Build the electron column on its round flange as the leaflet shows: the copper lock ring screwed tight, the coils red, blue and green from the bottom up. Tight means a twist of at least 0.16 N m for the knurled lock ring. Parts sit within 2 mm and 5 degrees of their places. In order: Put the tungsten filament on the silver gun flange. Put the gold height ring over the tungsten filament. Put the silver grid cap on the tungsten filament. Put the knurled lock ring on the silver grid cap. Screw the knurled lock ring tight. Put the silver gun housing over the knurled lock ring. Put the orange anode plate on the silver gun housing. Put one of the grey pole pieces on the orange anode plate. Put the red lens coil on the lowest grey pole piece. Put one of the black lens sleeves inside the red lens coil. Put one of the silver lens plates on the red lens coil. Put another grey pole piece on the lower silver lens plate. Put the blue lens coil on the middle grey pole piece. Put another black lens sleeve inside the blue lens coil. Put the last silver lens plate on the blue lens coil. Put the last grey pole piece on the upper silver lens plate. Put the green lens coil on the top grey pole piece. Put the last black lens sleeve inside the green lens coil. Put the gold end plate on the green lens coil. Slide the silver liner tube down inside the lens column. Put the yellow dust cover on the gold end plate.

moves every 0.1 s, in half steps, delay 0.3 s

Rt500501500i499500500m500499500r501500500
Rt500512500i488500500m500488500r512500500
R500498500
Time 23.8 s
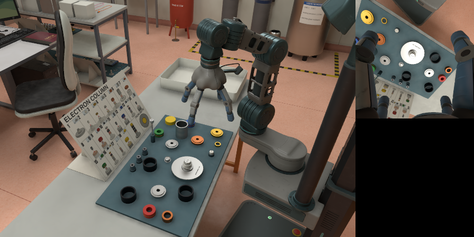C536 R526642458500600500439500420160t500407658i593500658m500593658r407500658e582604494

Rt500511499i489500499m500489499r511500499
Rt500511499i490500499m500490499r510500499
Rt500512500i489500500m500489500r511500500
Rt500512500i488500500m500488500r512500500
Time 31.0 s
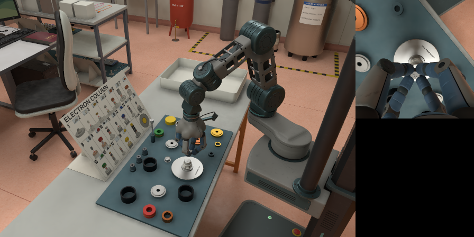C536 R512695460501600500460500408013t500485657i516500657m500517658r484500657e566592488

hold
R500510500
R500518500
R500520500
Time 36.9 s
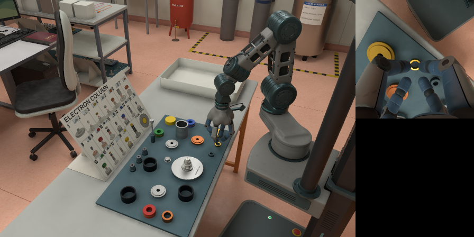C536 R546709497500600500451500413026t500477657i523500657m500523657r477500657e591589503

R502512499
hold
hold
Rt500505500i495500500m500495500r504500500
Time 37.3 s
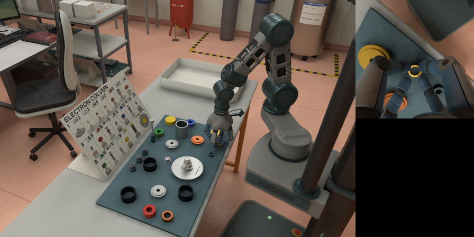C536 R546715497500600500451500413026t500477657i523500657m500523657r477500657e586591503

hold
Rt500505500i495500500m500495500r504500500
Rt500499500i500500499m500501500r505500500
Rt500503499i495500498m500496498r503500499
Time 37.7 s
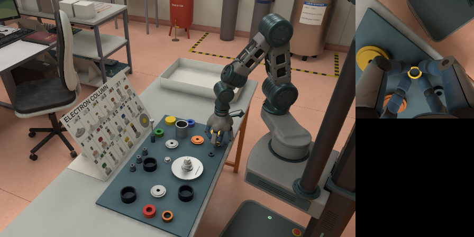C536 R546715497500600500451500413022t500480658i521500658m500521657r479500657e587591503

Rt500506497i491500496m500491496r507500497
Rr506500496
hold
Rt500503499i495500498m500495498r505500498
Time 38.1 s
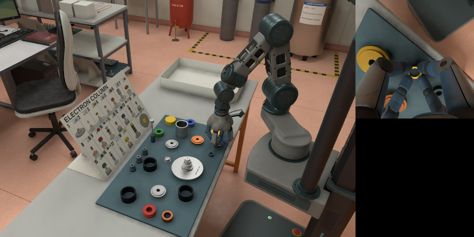C536 R546715497500600500451500413017t500482657i518500657m500518657r482500657e587591503

Rt500503499i495500498m500495498r504500498
Rt500503499i493500497m500494497r505500498
Rt500504498i492500496m500492496r507500497
R498496501
R498484501
R495470494e536502500
R486462482t500503499i494500497m500494497r505500497e530502498
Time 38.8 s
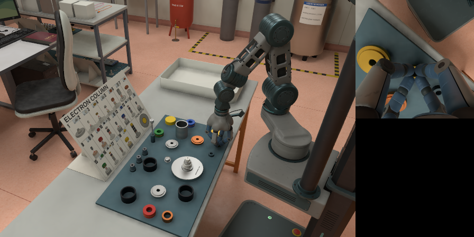C536 R546715497500600500451500413009t500486656i514500656m500514655r486500655e587590503

R473458464t500502499i496500498m500496498r503500498e507500492
R449456449i495500498m500495498r504500498e490498489
R441454438t500503498i494500497m500494497r505500497
R440454432i493500497
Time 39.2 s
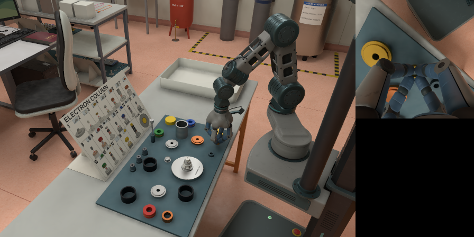C536 R545709495500600500451500413009t500486656i514500656m500514655r486500655e592590502

R437458429t500504498i493500496m500493496r506500497
R435460430i492500496r507500497
R437462429t500502500i496500498m500496498r503500499
R436466427
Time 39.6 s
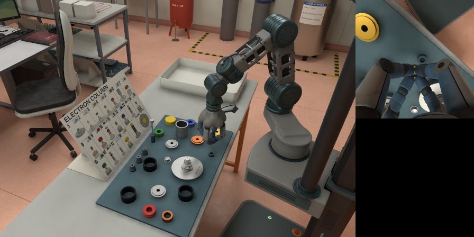C536 R532699482500600500451500413009t500486655i514500656m500514655r486500655e586590499

R437478429t500503499i495500498m500495498r504500498
R443490437i495500497
R458504454
R477518473t500503498i494500497m500494497r505500497
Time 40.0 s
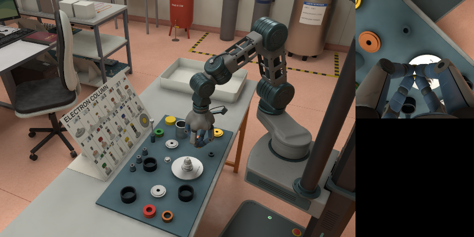C536 R519691467500600500451500413009t500486656i514500656m500514655r486500655e575592493

R490520489
Rt500502499i496500498m500496498r503500498
hold
hold
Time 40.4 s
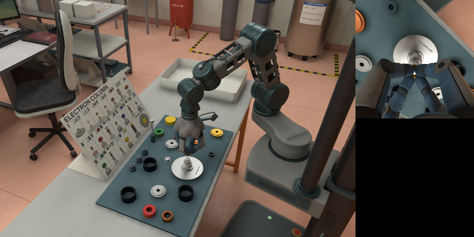C536 R511693459500600500451500413009t500486656i513500655m500514656r486500655e567595488

R502508499
R502518499
R502526499
R500528500
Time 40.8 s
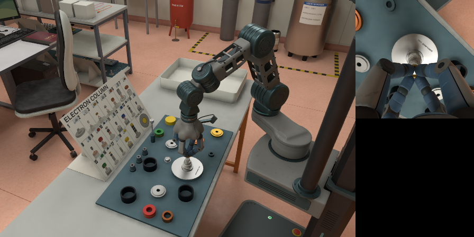C536 R511694459500600500451500413009t500486656i513500655m500514656r486500655e567595488

R500526500
R500520500
hold
hold
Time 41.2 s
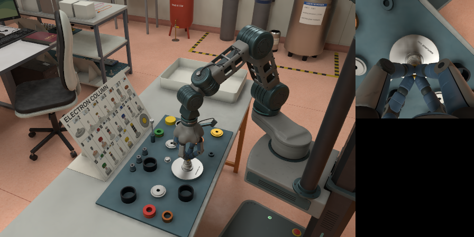C536 R511699458500600500451500413009t500486656i513500655m500514656r485500655e565596487

Rr504500498
Rt500499500i499500499m500500499r501500500
Rt500493501i506500501m500506501r494500501
Rt500490502i511500502m500511502r490500502
Rt500490501i511500502r490500502
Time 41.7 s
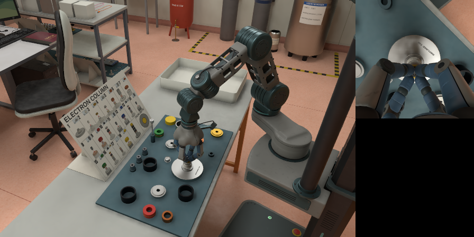C536 R511701458500600500451500413009t500486656i513500655m500514655r485500655e565596487

hold
Rt500498500
hold
R500498500
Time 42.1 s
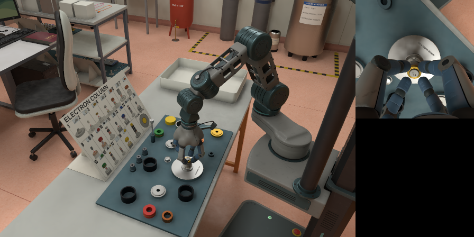C536 R511701458500600500451500413030t500475657i524500657m500524657r476500657e564596487

R500490500
R501478502500498500500
R497464504500488500500
R492458506500476500500
R481468512499470498500
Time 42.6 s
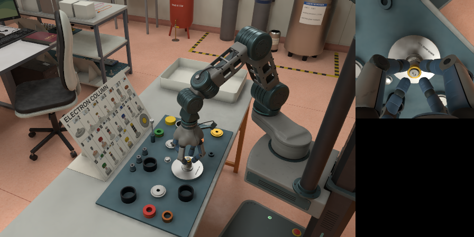C536 R511700458500600500451500413031t500475657i525500657m500524657r475500657e565596487

R470482520500468500500
R456500532500468500500
R446514539500468500500e462526506
R442530541500470500500
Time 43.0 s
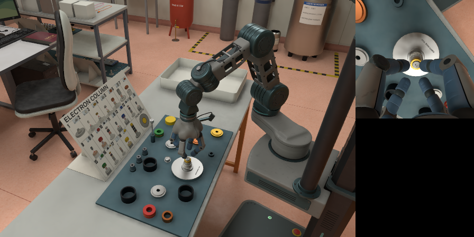C536 R508693460500600500467500406031t500475657i525500657m500524657r475500657e566595489

R444540540501470502500
R452544534501468502500
R462544526501470502500
R478538518501476502500
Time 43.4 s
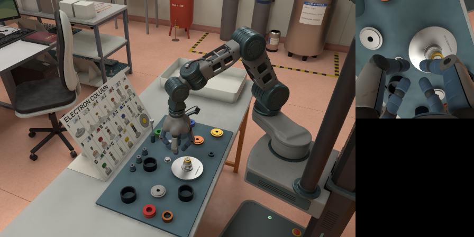C536 R498697468501600500489500401031t500475657i525500657m500524657r475500657e557600490

R488528508501482502500
R496514502
R500504500
R502500499500500500500
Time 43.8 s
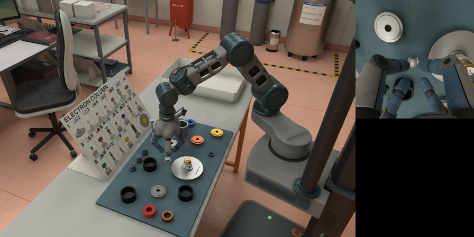C536 R491705473500600500509500400031t500475657i525500657m500524657r475500657e551604490

R500500500
hold
R500508500
R501520502
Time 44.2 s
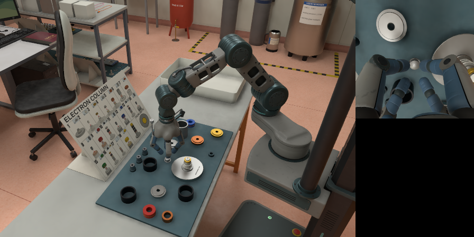C536 R491706473500600500512500401031t500475657i525500657m500524657r475500657e550605490

R501532502
R501538502
R500534500t500504500i496500500m500495500r505500500
R500528500
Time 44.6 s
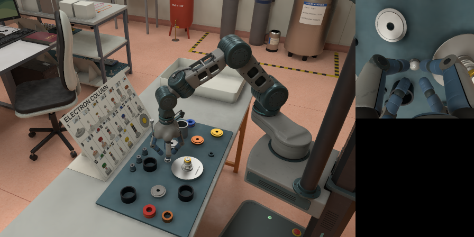C536 R491709473500600500512500401031t500475657i525500657m500524657r475500657e549606490

R500518500t500505500i496500500m500495500
Rt500505500i495500500m500495500r505500500
Rt500505500m500495500r505500500
Rt500499500i495500500m500499500r502500500
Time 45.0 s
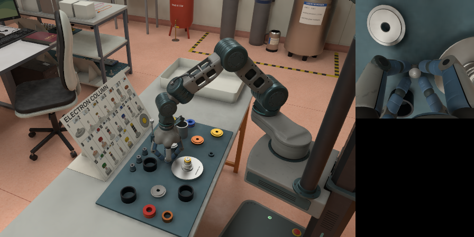C536 R490716473500600500512500401024t500478657i522500657m500521658r479500657e547608489

Rt500503498i496500498m500495497r504500498
Rt500506496i492500495m500490495r509500495
Rt500509495i488500493m500487493r513500493
R500498500t500508496i489500494r512500494
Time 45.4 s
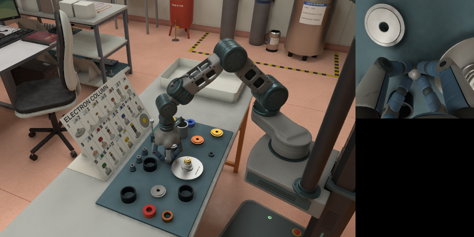C536 R491716473500600500512500401020t500480658i519500658m500519658r481500658e547608489

R500486500t500507497
R502470499
R510448493
R520430486
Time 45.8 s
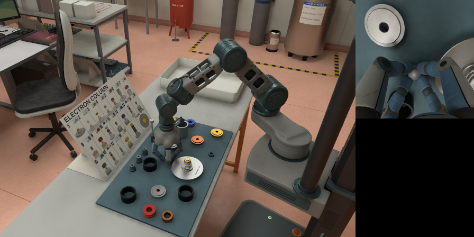C536 R490715473500600500512500401018t500481656i518500657m500518657r482500657e547608489

R535422476
R550424466
R560434458
R565448456
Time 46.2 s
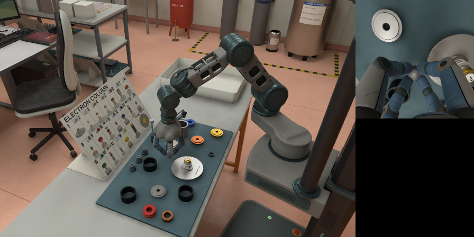C536 R494702471500600500512500401018t500481657i518500657m500518657r482500657e555601490

R560472458
R548494466
R529516478
R514526488
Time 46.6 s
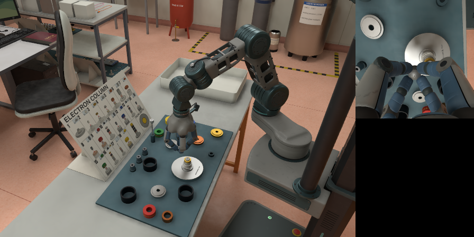C536 R507691462499600500511500401018t500481657i518500657m500518657r482500657e566595489

R505520497
hold
hold
hold
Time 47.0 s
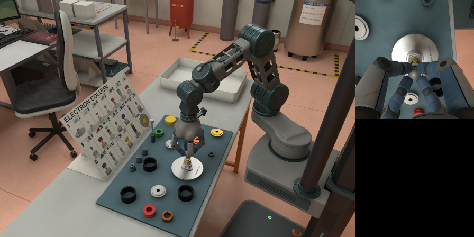C536 R511695459500600500512500401018t500481657i518500657m500518657r482500657e567595488

hold
R499510498
R499522498
R498526501
R498522501
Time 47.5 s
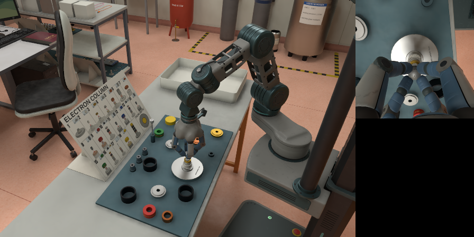C536 R511696459500600500512500401018t500481657i518500657m500518657r482500657e566595488

R500514500
hold
hold
hold
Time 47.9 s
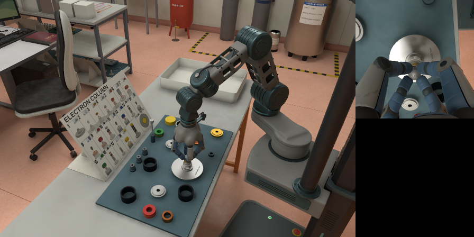C536 R511700459500600500512500401018t500481657i518500657m500518657r482500657e564596487

Rt500503499i495500498m500494498r506500498
Rt500500499i501500500m500501500r499500500
Rt500498500i502500500m500502500r498500500
Rt500496500i504500500m500504500r496500500
Rt500489501i510500500m500511500r489500500
Ri510500500m500511500
Rt500494500m500508500
